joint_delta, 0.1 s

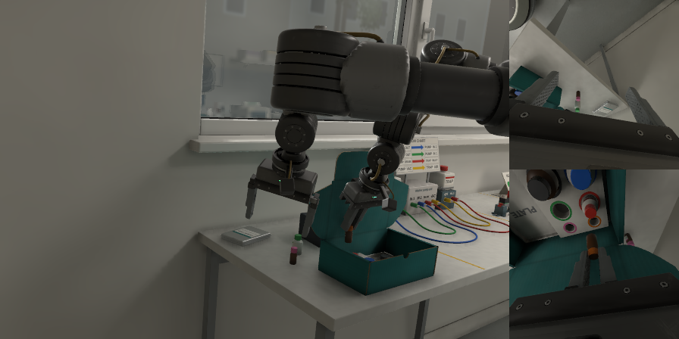R joints 105 -11 -125 94 -65 -9 -148, 542 -10 924, 40 -13 -91, 30 95 -1, 15. L joints 94 44 -97 105 -69 -5 82, 571 258 979, 26 -19 -95, 91 39 17, 110. Torso joints 761. Base. Camera 57 988 1248, 61 -77 -18, -77 -63 7

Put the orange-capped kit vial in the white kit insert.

R450495501458499461461495 L500500500501500500500500 B500500500
